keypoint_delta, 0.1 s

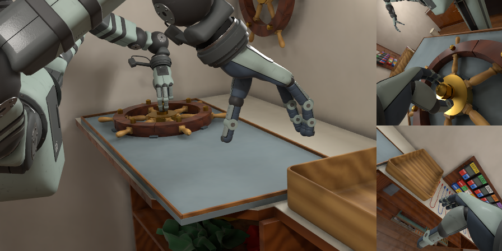R 85 197 660, 0 100 1, 98 0 20, 81, tips 13 -10 103, 18 89 104, 3 90 105, -11 90 102. L -103 372 1567, 0 100 0, -19 0 98, 41, tips 12 -13 104, 20 -66 106, 5 -66 105, -8 -34 55. Base. Camera 438, -2 27 96, 100 7 0

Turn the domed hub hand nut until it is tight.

R500500500 L500499499472500493528501509t500501500i500500500m500500500r500500500 B500500500
